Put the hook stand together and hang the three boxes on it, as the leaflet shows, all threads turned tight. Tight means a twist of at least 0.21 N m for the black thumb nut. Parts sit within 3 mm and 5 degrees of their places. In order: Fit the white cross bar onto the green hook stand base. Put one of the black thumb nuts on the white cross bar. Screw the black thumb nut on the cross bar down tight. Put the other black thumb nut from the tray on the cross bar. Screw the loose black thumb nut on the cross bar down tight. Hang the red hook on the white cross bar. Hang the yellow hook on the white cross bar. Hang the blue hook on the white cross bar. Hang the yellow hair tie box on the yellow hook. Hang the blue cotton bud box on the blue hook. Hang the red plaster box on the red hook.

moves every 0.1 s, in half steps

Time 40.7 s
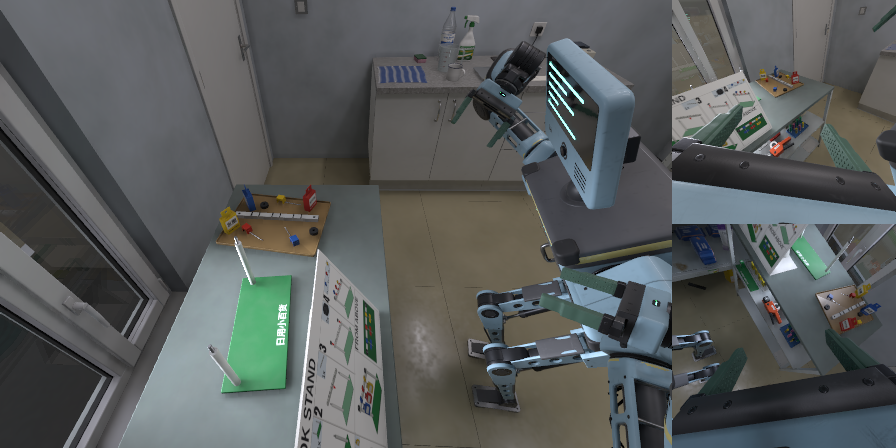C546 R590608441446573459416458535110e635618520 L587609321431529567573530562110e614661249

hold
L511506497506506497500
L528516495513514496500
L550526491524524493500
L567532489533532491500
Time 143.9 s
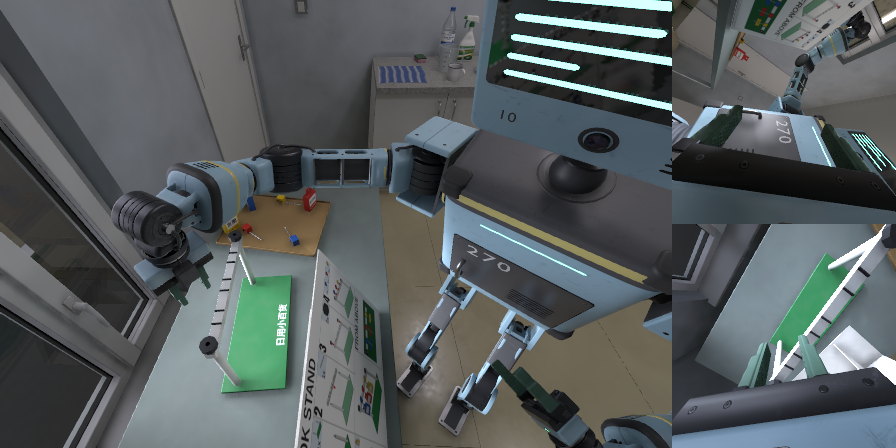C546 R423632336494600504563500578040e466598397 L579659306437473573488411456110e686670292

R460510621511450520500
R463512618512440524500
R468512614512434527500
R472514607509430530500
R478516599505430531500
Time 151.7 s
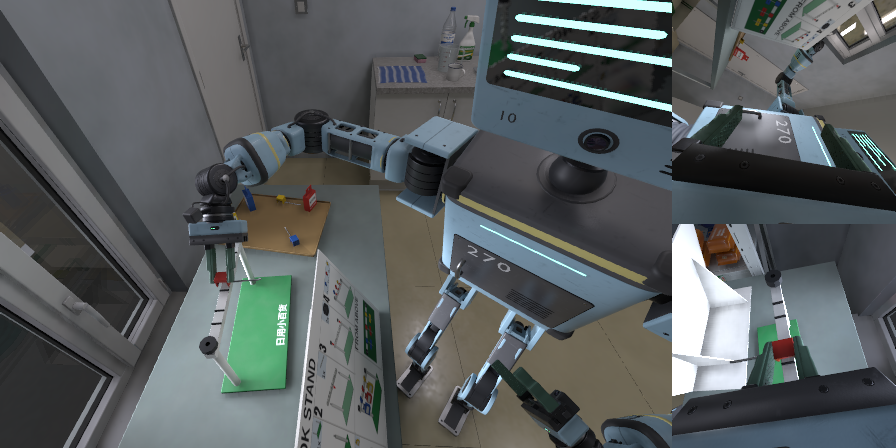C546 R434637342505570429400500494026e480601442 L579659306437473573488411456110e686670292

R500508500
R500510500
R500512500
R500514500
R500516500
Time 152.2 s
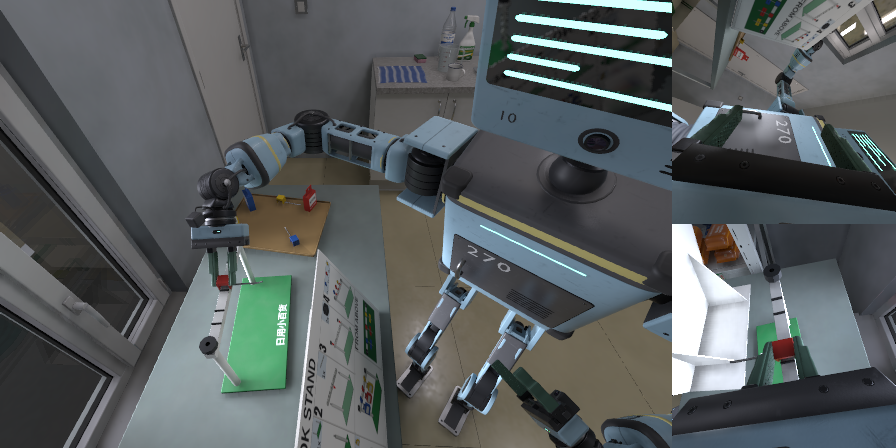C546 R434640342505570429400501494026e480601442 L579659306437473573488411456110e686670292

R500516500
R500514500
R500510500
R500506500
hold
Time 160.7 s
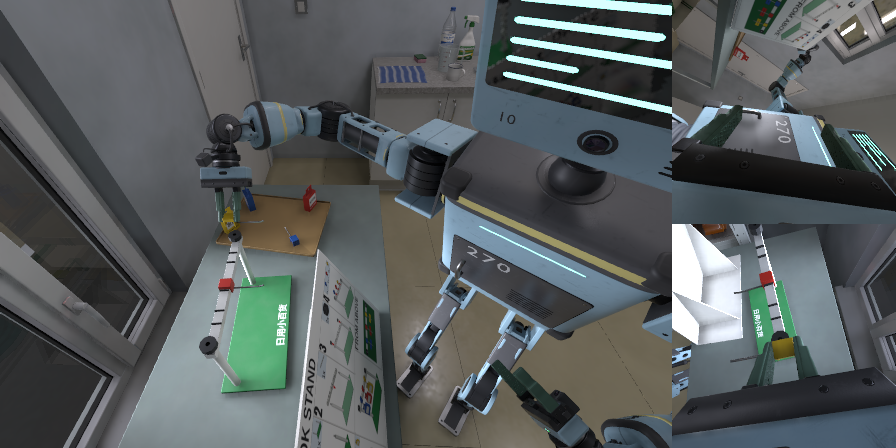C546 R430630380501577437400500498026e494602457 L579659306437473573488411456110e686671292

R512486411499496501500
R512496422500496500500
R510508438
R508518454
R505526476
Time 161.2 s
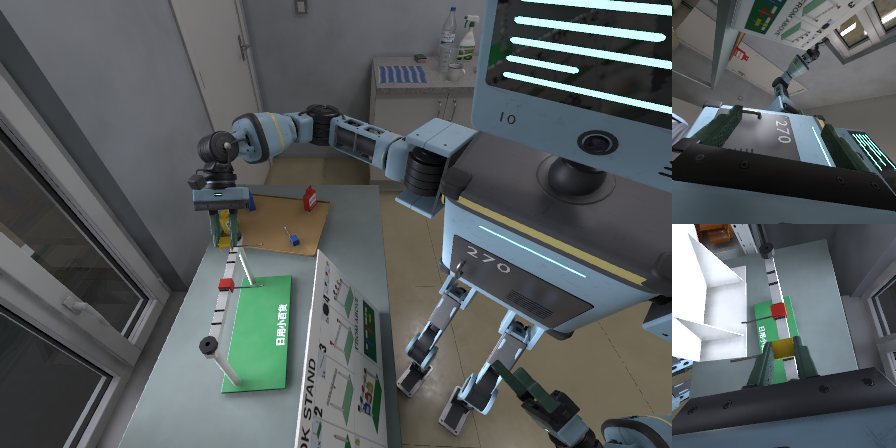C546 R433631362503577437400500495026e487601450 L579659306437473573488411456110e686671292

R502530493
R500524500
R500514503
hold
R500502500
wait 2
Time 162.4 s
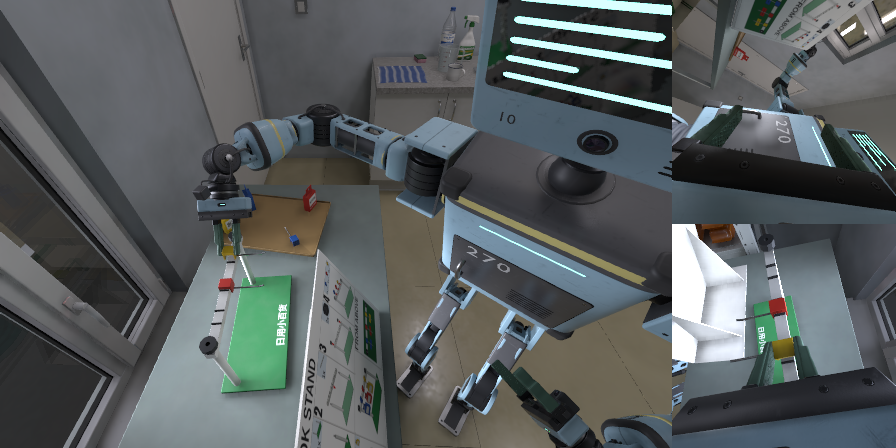C546 R433637362504575434400500494026e487601450 L579659306437473573488411456110e686671292

R500508500
R500510500
R500510500
R500512500
R501516499
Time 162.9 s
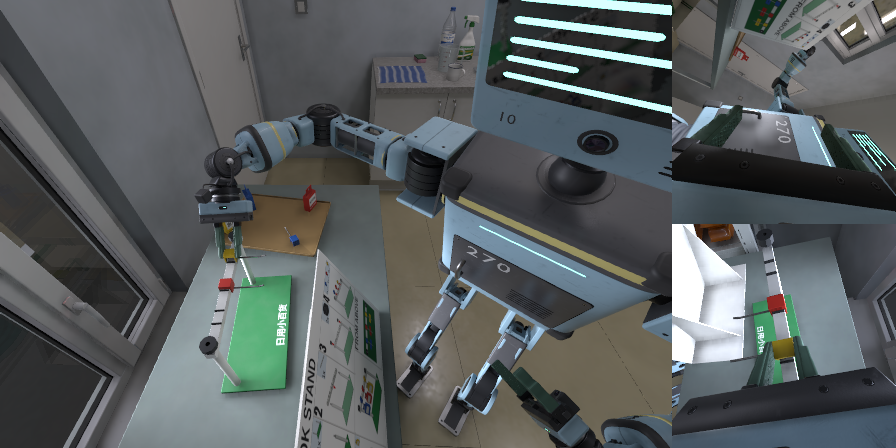C546 R433640362504575434400500494026e487601451 L579659306437473573488411456110e686671292

R501516499
R500514500
R500510500
R500506500
hold
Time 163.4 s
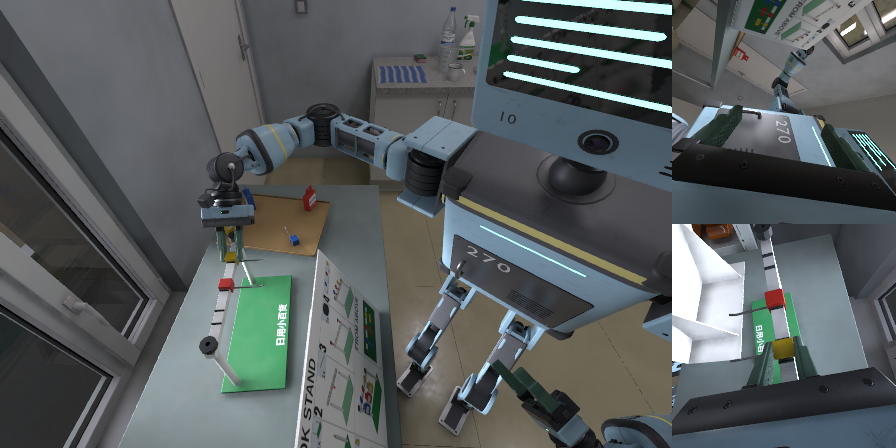C546 R433643362504574433400500494026e487601451 L579659306437473573488411456110e686671292

R500506500
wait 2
R500504500500498500510
R500502500500498500509
R500500500
hold
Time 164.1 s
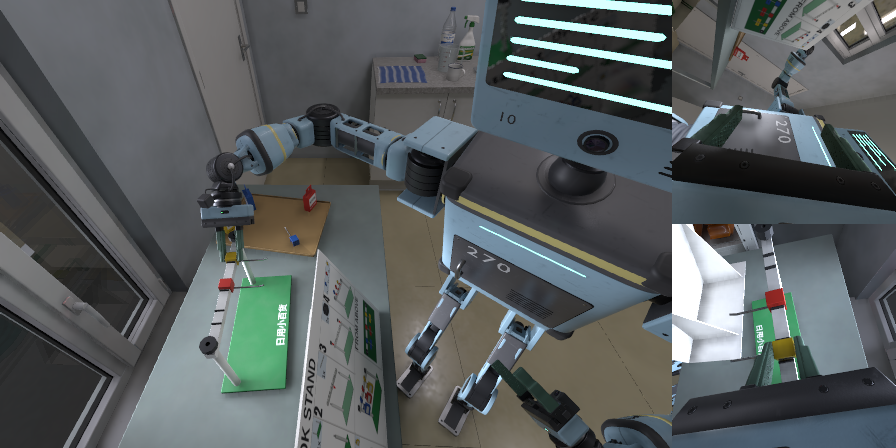C546 R433643362505574433400500493035e487601451 L579659306437473573488411456110e686671292

hold
R500500500
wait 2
R500480508
R502456520501502499500
R515444536503508500500e522502526
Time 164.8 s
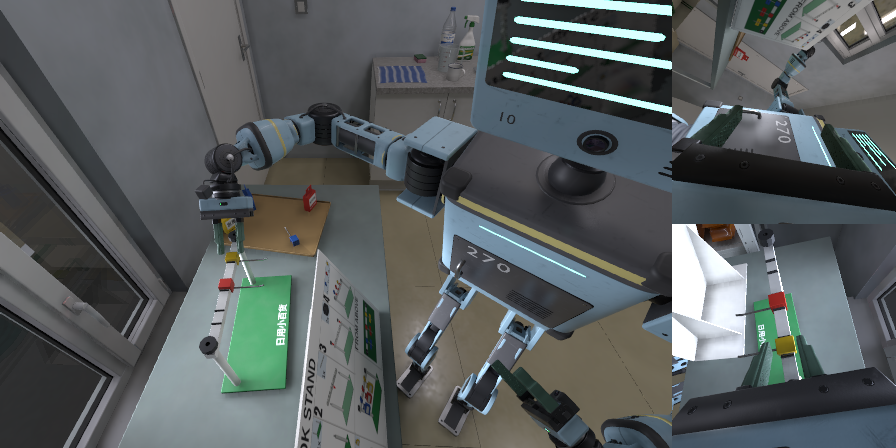C546 R434637364504575434400501495035e488601452 L579659306437473573488411456110e686671292

R531446550507514502500e539508541
R552468569511524500500
R566494581516532499500
R566522589521542496500
R556538590524552493503e588502552
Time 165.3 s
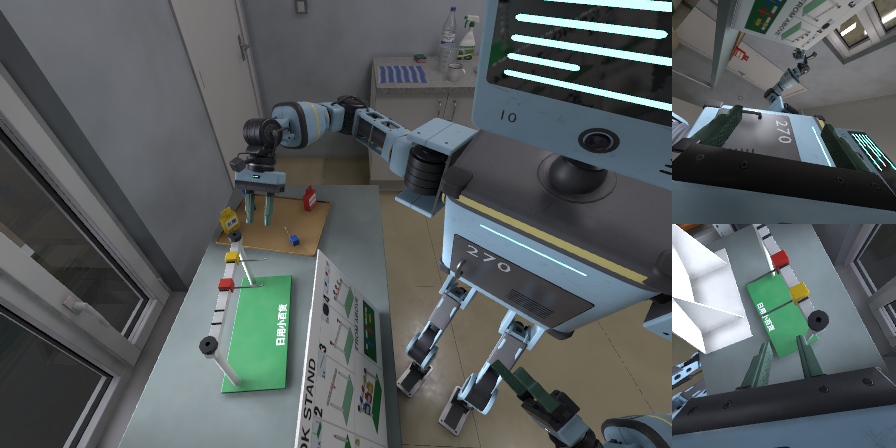C546 R449634385487584447403500525035e507602467 L579659306438473573488411456110e686670292

R546550586527556491500
R538558583526558489500
R533570584524560485500
R529576583522558482500e541482514
R522584578517550483500e531488509
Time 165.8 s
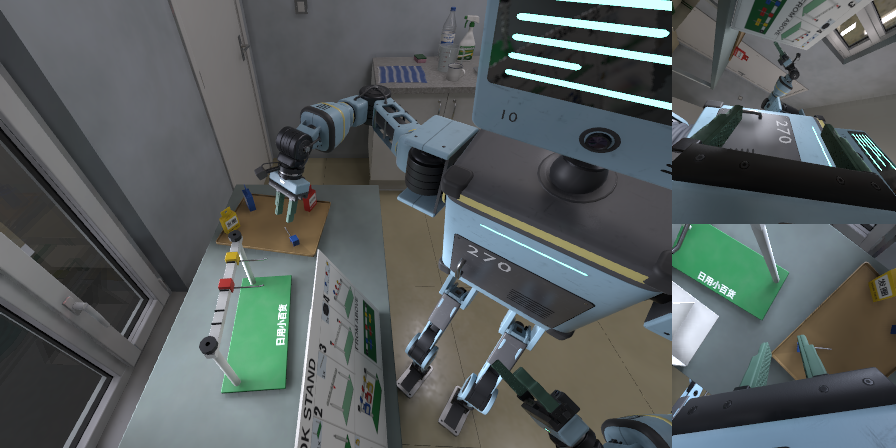C546 R458650406478594475427501568038e525598474 L579659306437473573488411456110e686670292

R515586571514540486500e522490506
R509582558509528489500e510494502
R503578544506518492500
R498570524504512496500
R496562507e482510495
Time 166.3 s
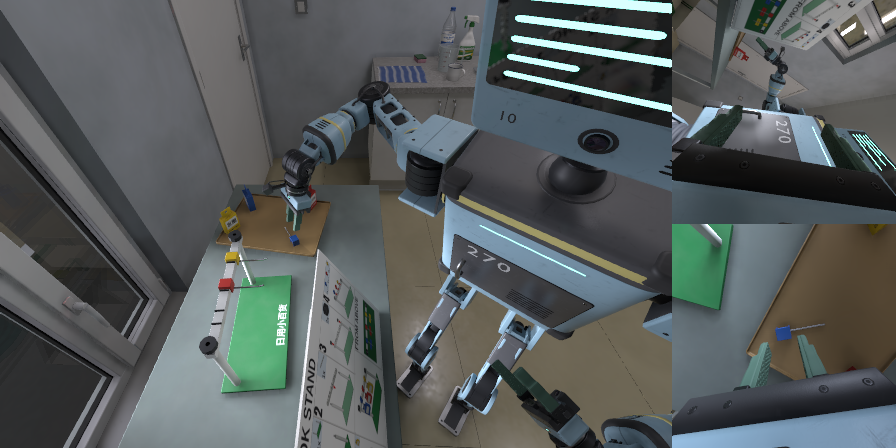C546 R460674420482598489446500584038e526597475 L579659306437473573488411456110e686671292

R496550501500502500500
R497538497
R499524499
R499516499
hold
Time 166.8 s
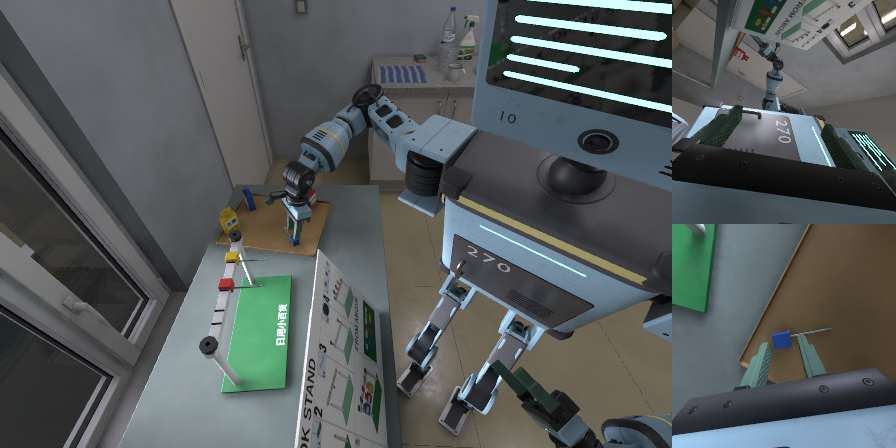C546 R460682420482598488447500585038e523599474 L579659306437473573488411456110e686671292

R500502500
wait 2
R502516496501502499500
R503532494501504499500
R500536494
R500530497e487510495
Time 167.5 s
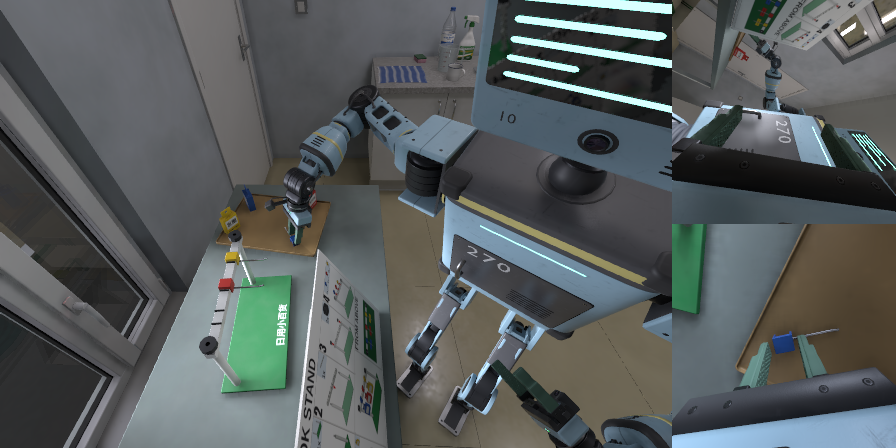C546 R460687419483598490448500586038e519599473 L579659306437473573488411456110e686671292

R499520499e492510497
R499510499e496506498
R499506499
R500502500
hold
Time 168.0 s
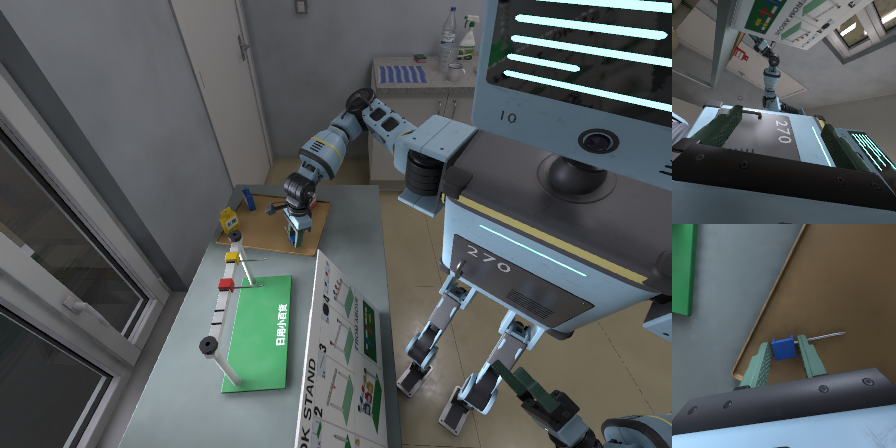C546 R460691419483598490448500586038e518601472 L579659306437473573488411456110e686670292

R500500500500500500462
R500500500
hold
hold
hold
hold
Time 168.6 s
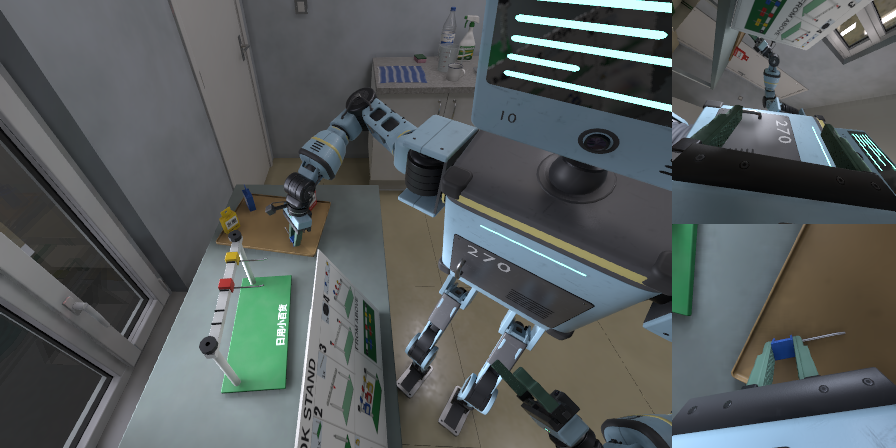C546 R460691419483598490448500586026e518601472 L579659306437473573488411456110e686670292

R501478499
R504454493500502500500
R516446468500508500500
R528448440500516500500e490500496
R532444417500526500500e472512488
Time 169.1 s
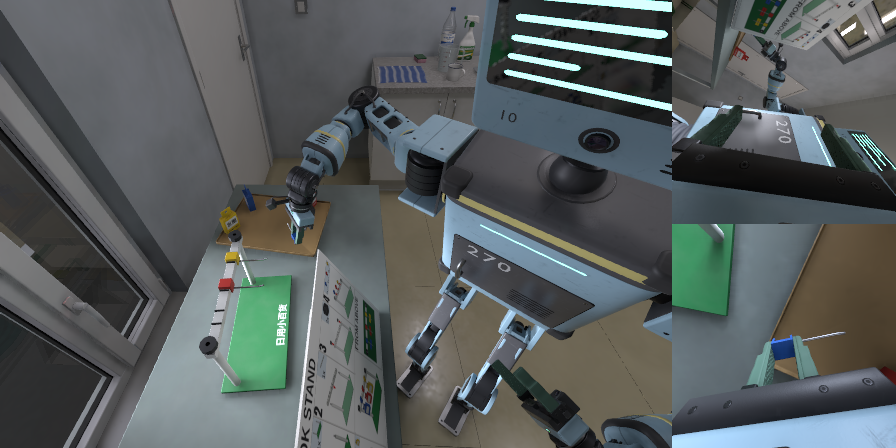C546 R464678409482598491456500590026e519599473 L579659306437473573488411456110e686670292

R528440407500534500500
R522436401499544501500
R516436401499552501500
R508438404499560499500
R502440407499568499500
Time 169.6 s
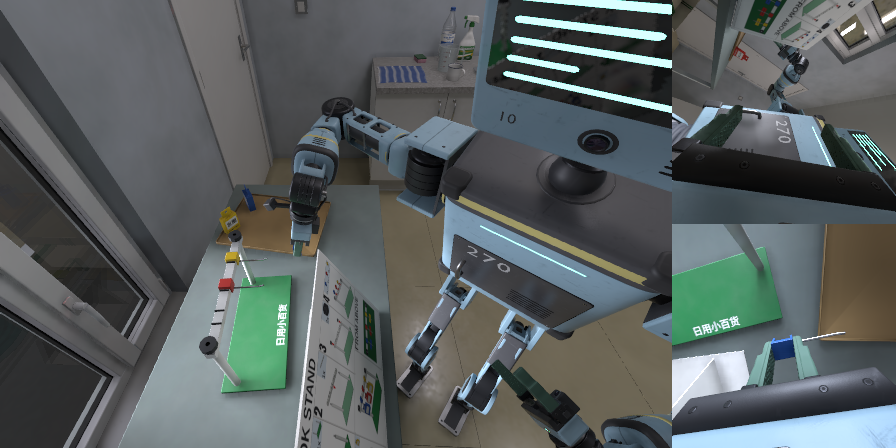C546 R469661383480598501502500600026e498602461 L579659306437473573488411456110e686671292

R497440407497576500500
R489440408499580501500
R481438408500584500500e414480378
R474438406499586499500
R467438407497582500500
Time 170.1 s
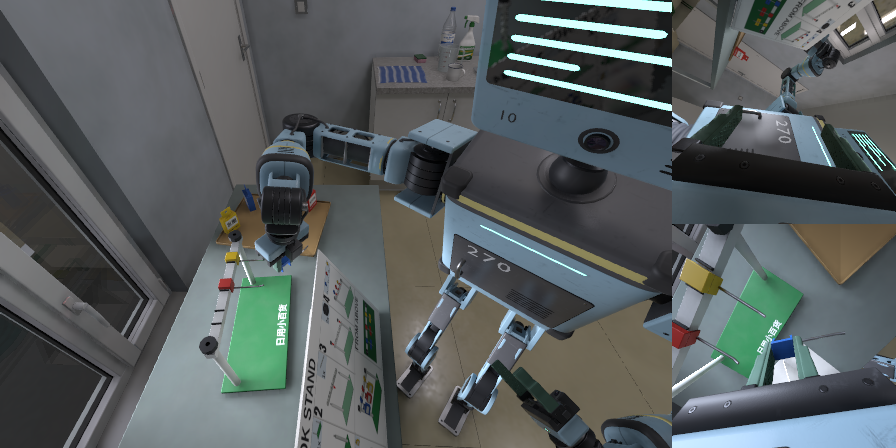C546 R464645360485598514566499575026e474598430 L579659306437473573488411456110e686670292

R460442409500576500500
R450444410500568500500e473466390
R445450414499558501500e487448402
R440458422499546501500e498440414
R435466429499534501500e505440415
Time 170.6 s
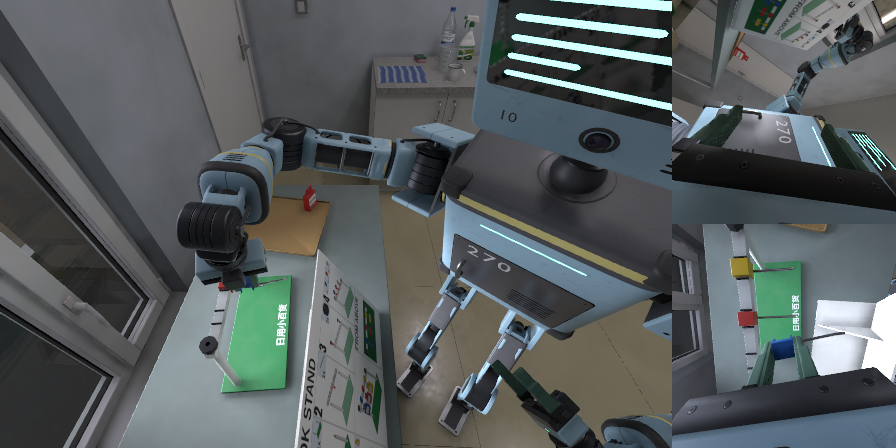C546 R449630335497598521598499521026e467586400 L579659306437473573488411456110e686670292

R435480440499526501500e508458421
R439492453499520501500e507478429
R450514468500512500500
R465532481499508501500
R479540492499504501500
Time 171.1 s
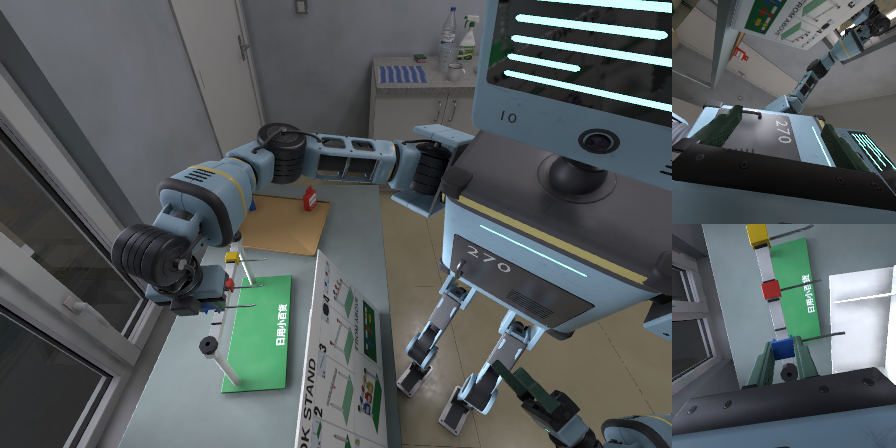C546 R436632324499598520600499506026e469582383 L579659306437473573488411456110e686670292

R492534500
R500526500500500500500
R500516500
hold
hold
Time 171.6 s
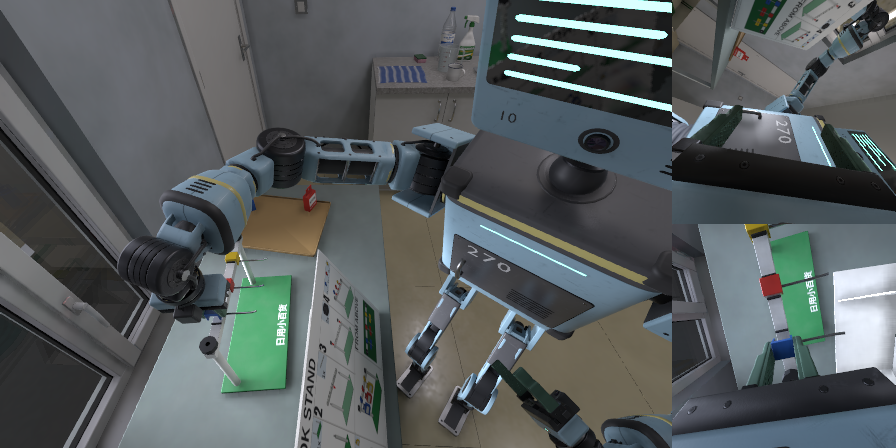C546 R435636324499598520600499506026e468585383 L579659306437473573488411456110e686670292

hold
R500506503499500501500
R500510503
R500510503499500501500
R500508503499500501500
R500508503
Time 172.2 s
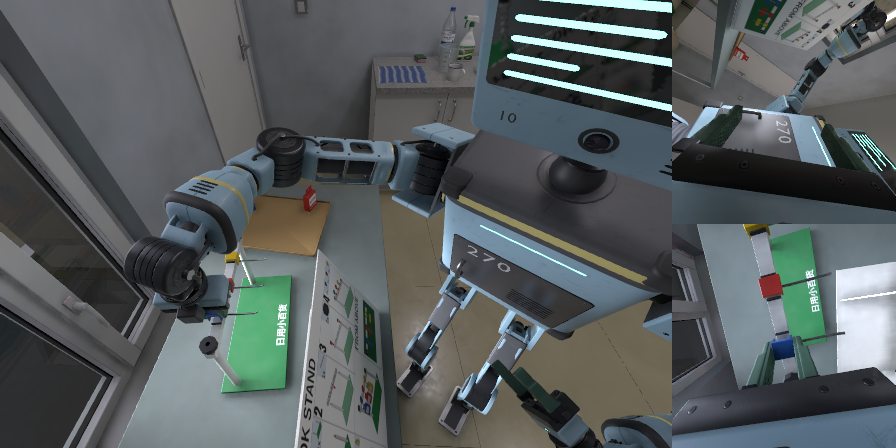C546 R435638325498598519600501506026e468585385 L579659306437473573488411456110e686670292

R500508500
R501510499
R501512499
R500514500
R500514500
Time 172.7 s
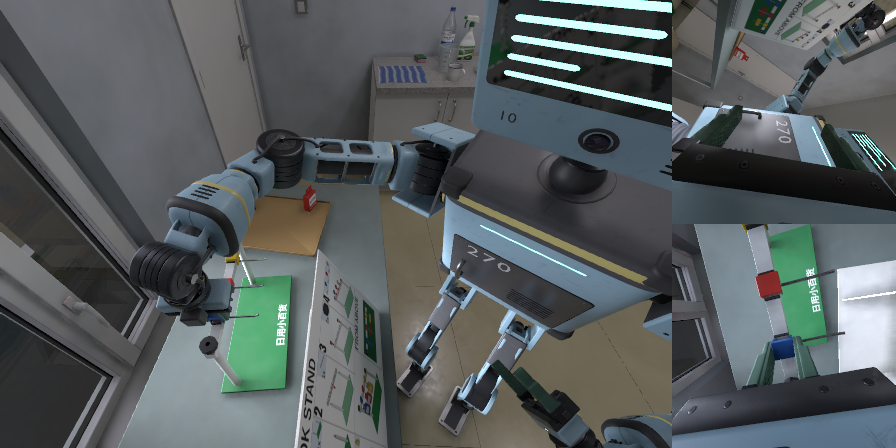C546 R435641325498598519600501506026e468587385 L579659306437473573488411456110e686670292

R500516500
R500514500
R500510500
R500506500
R500508500
hold
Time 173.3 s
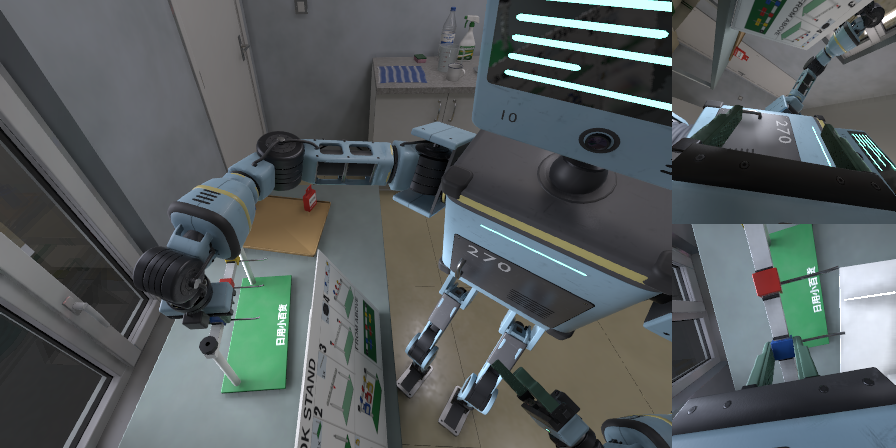C546 R435644325498598519600501506026e467588385 L579659306437473573488411456110e686670292

hold
R500504500500500500510
R500502500500500500509
R500500500
R500496500497500500500
hold
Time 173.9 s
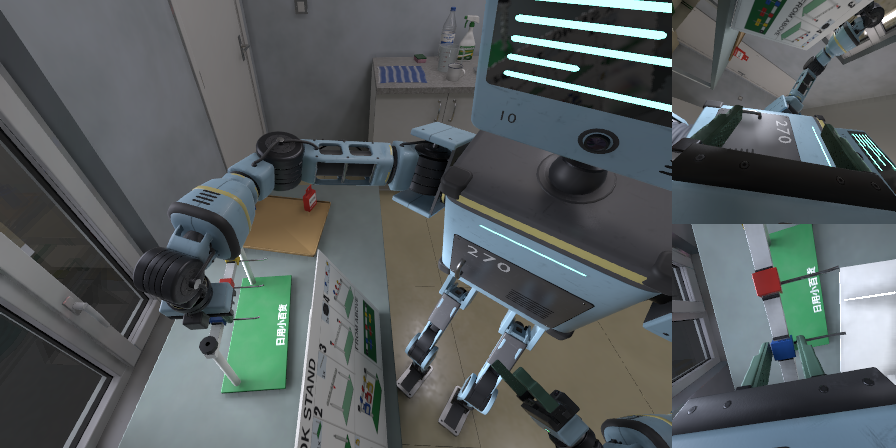C546 R435644325498598519600501506035e467588385 L579659306437473573488411456110e686670292

hold
hold
hold
R501476499
R500454503
R495452538500496500500
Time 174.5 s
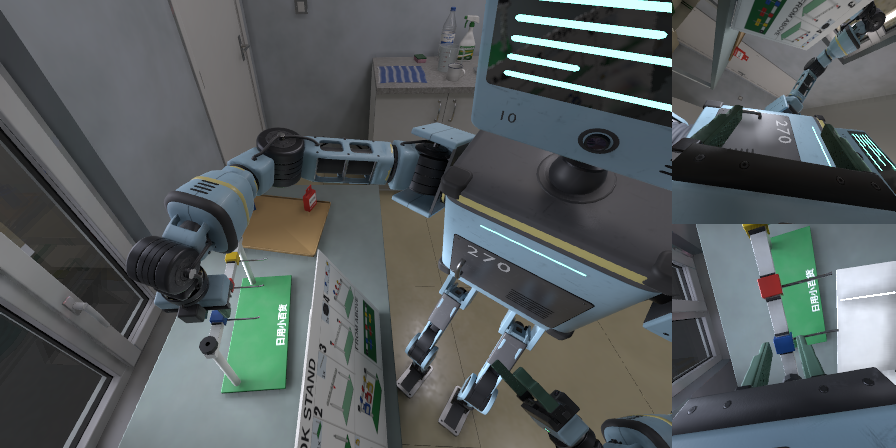C546 R435637326498598518600501507035e468586386 L579659306437473573488411456110e686670292

R488466580500492500500
R482476608500490500500
R479482617501486501505
R477486618503480500500
R475492618503476500511
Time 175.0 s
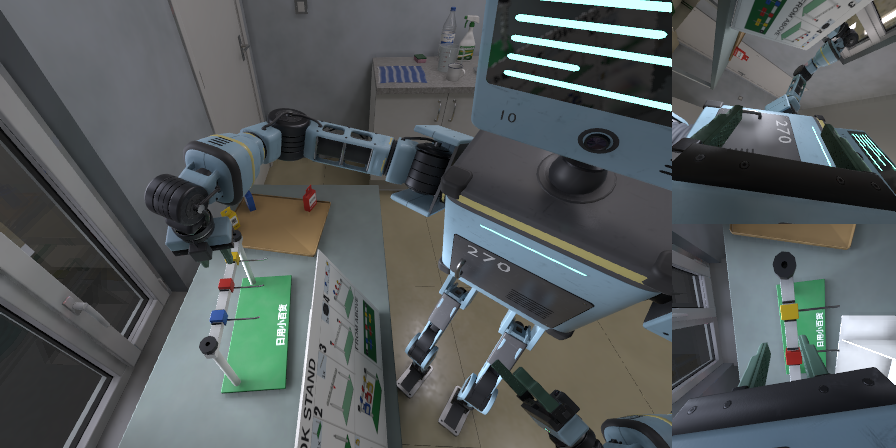C546 R431632353495598518598501518040e469586411 L579659306437473573488411456110e686670292

R473496620501472499500e523518591
R470500620501466499509e529522588
R467506619503462500500e532528583
R468512617503462500509e532532577
R466512615501460501500
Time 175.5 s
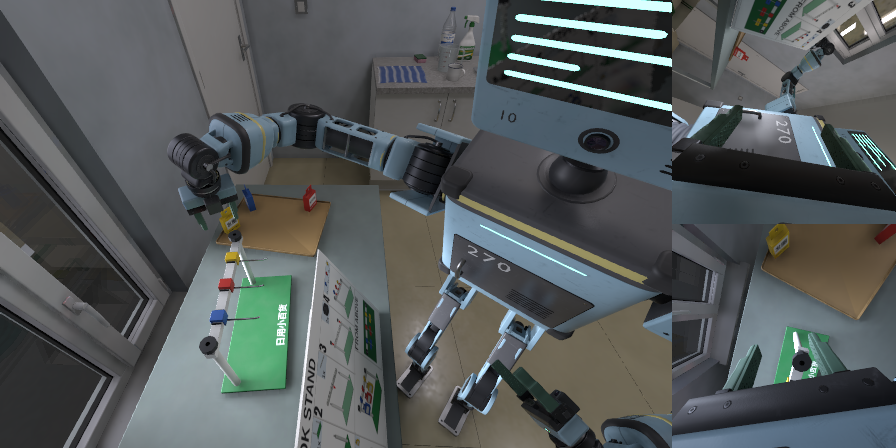C546 R422633388489598517585501552066e476593434 L579659306437473573488411456110e686670292

R465518614501462501500
R463528612503466500500
R462532611503468500500
R461538607500474500500
R462544602500478500500
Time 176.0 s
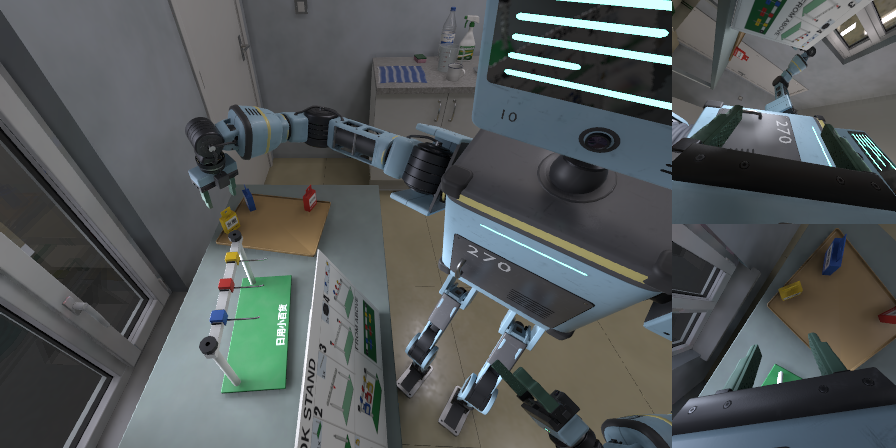C546 R411642419485598513567500575066e485601448 L579659306437473573488411456110e686670292

R467550587501484501500
R470554570501490501500e510514507
R475556552501492501500e504512502
R481554535e500508500
R490548518500498500500
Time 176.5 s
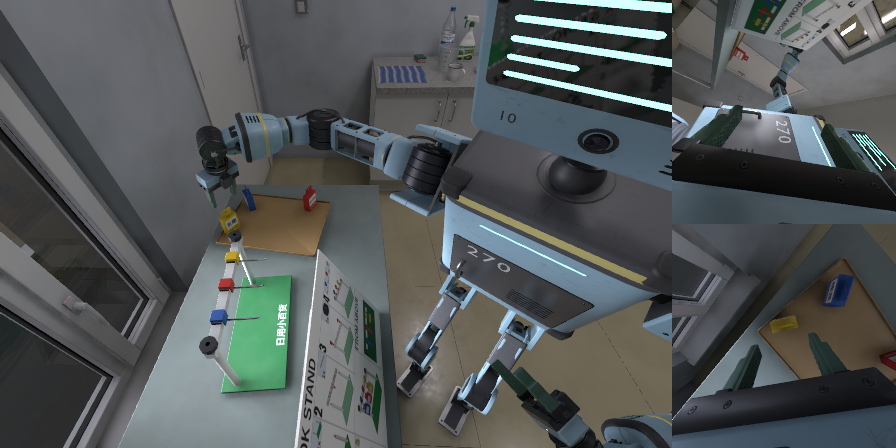C546 R405655434483598512560500580066e487604451 L579659306437473573488411456110e686670292

R496542507
R497528500
R499516499
R500508500
hold
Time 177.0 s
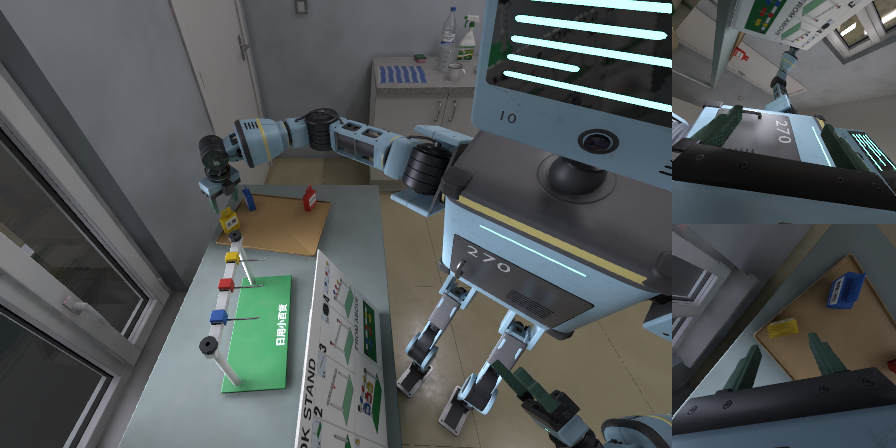C546 R404662435484598512560500580066e487604450 L579659306437473573488411456110e686670292

hold
hold
R494518503
R489540505500498500500
R487554504
R489558503500498500497
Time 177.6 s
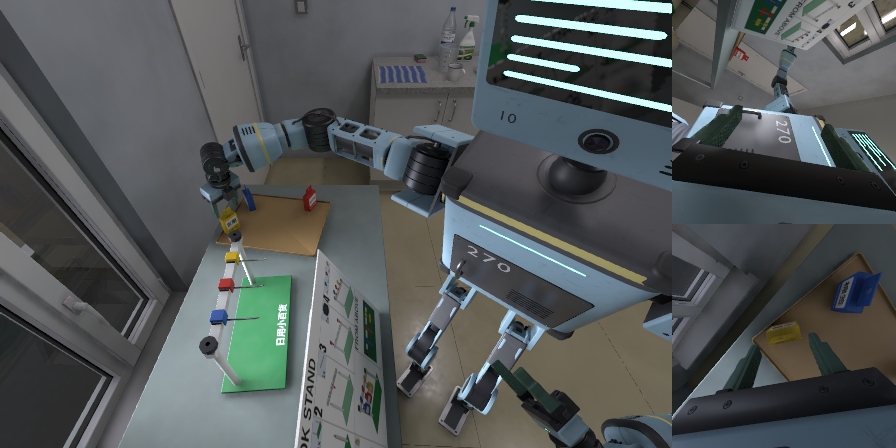C546 R402670436484598512559500580066e485604448 L579659306437473573488411456110e686671292

R493556504
R496550504
R497540503
R497530500
R497522500
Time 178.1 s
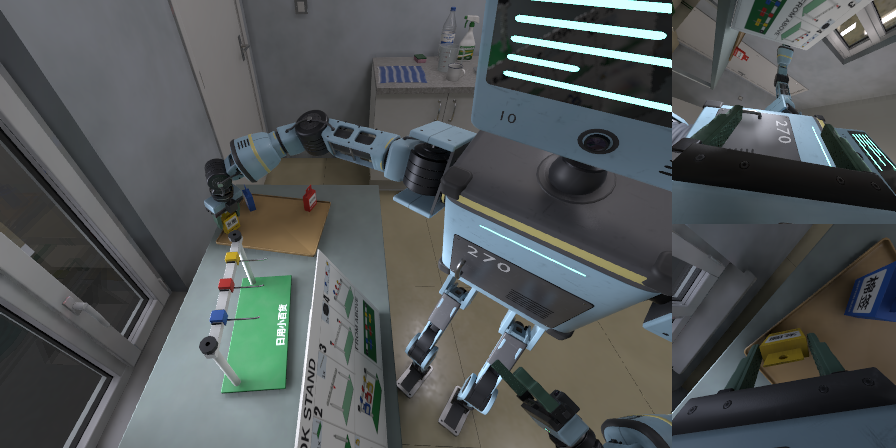C546 R401682437483598512559500581063e482604444 L579659306437473573488411456110e686671292

R499512501
R500504500
R500502500
hold
R500500500500500500497
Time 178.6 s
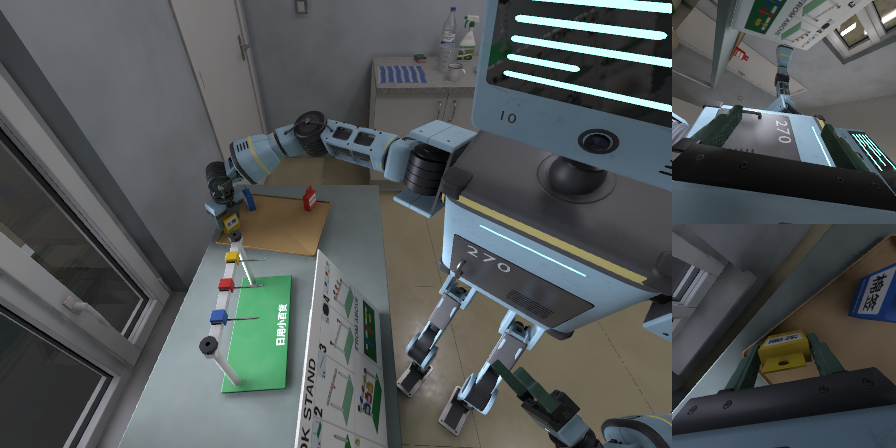C546 R401684437483598512559500581063e481604443 L579659306437473573488411456110e686671292

hold
R500500500500500500497
hold
R500500500500500500497
hold
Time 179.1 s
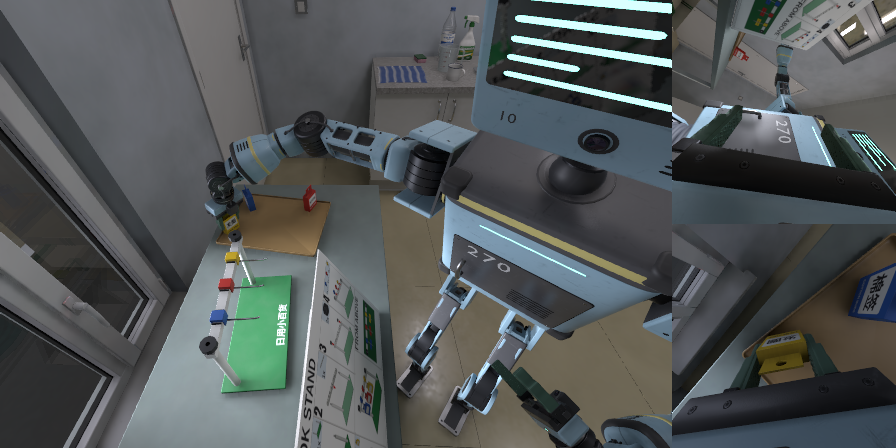C546 R401684437483598512559500581054e481604443 L579659306437473573488411456110e686671292

R500500500500500500497
hold
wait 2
R500478500
R506458497
R529462487
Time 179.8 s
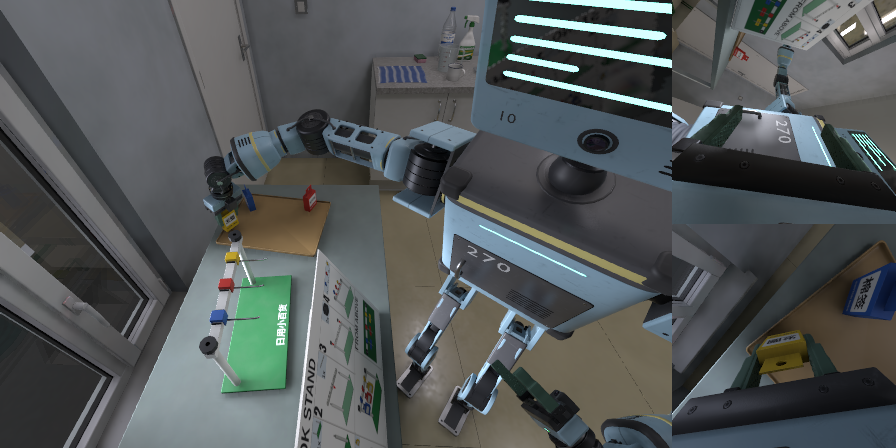C546 R402678436483598512559500581053e483604445 L579659306437473573488411456110e686671292

R556476474501496501500
R573480458501482501500
R582480444500468500500
R586480434500450500500
R587480428500436500500
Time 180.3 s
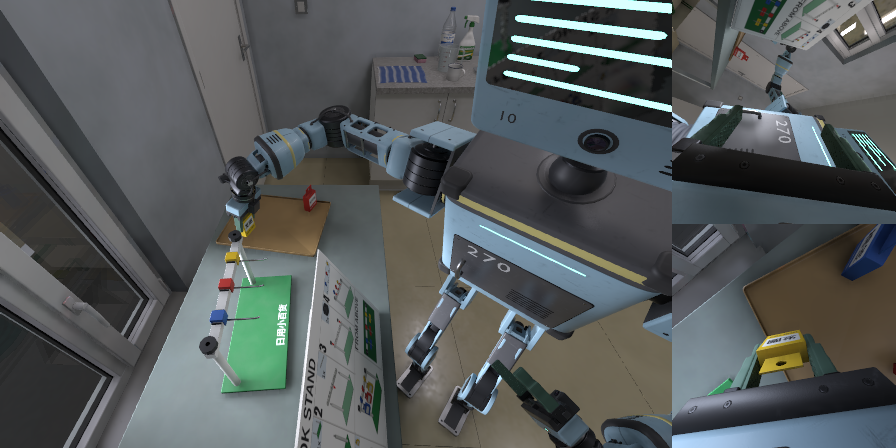C546 R423673422479598507532500595053e497607459 L579659306437473573488411456110e686671292

R585480421500434497500
R583478416500442497500e521504516
R578478411500460497500e507506504
R573476408499478499500e490500493
R566476407500490500500e474494481
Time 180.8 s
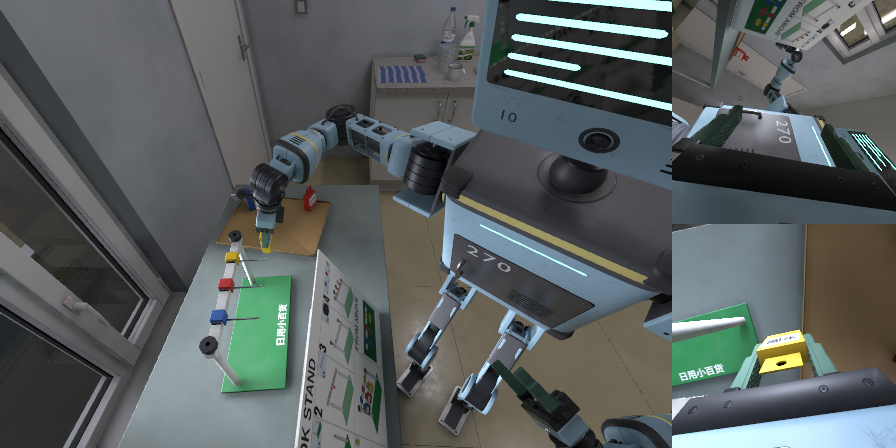C546 R445666398478598499495500600053e501608463 L579659306438473573488411456110e686670292

R562476405e460490469
R553478411
R544478416
R537480423
R528482431499500499500
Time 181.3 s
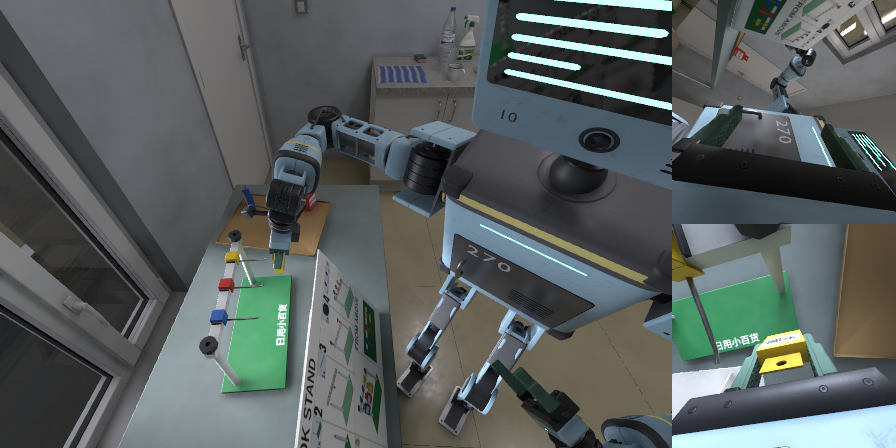C546 R457660375478598499494499600053e489604452 L579659306437473573488411456110e686670292

R521484441
R513486449
R499492465
R489494480
R486496491
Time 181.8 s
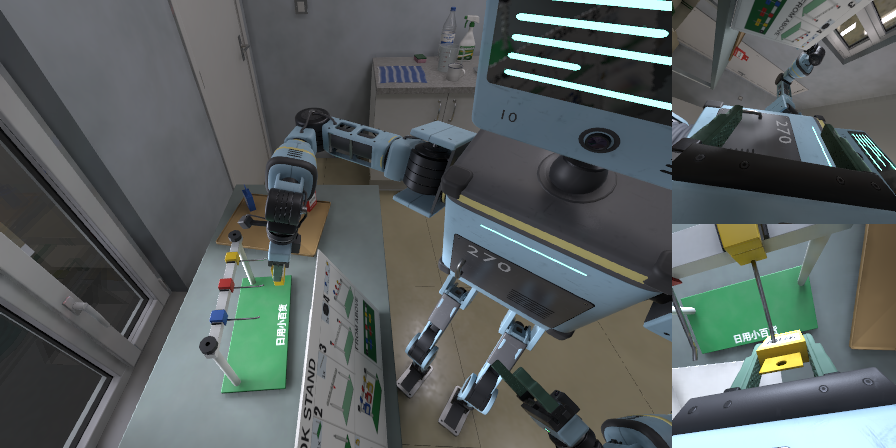C546 R459657366479598499494499600053e481601442 L579659306437473573488411456110e686670292

R489500497
R494500500
hold
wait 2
R490500498499498499500
R483500497497498497500
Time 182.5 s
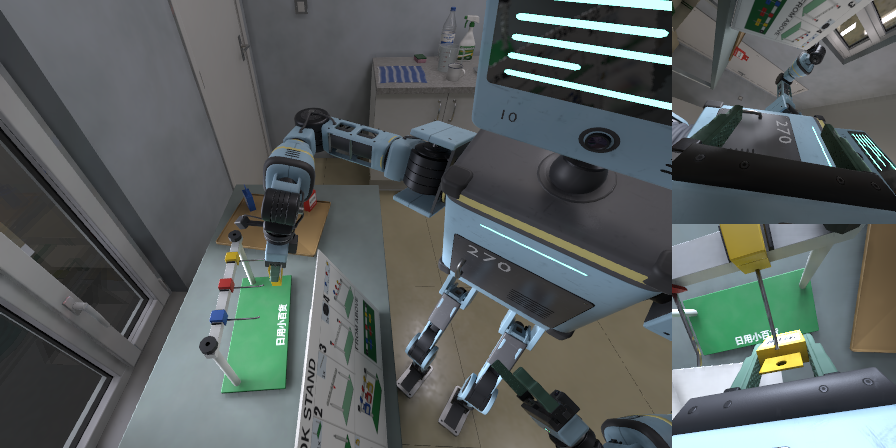C546 R457657365479598499494500600053e481600442 L579659306437473573488411456110e686670292

R479500498
R479502498499500499500
R476504498
R476504498
R475502497
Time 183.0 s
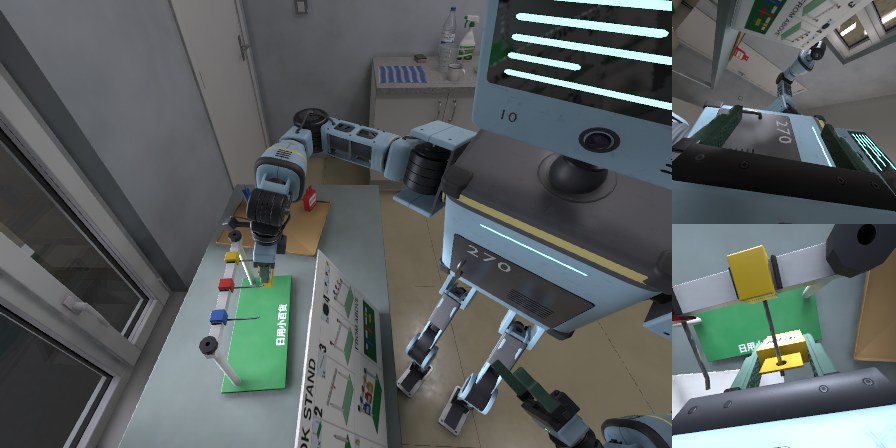C546 R450658365481598497493501600053e480600441 L579659306437473573488411456110e686670292

R475502497
R482502498
R489500500
R494500500
R499502501
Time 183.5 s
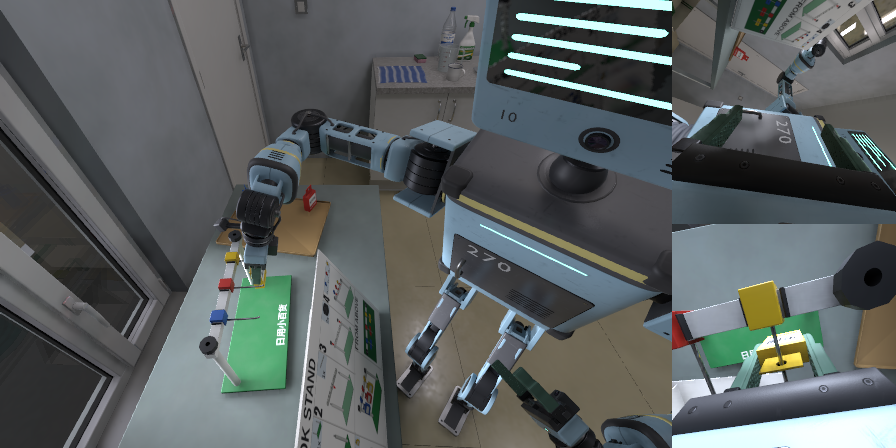C546 R446658364480598497493501600053e479600439 L579659306437473573488411456110e686670292

hold
R500502500
hold
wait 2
R499502499
R496504498
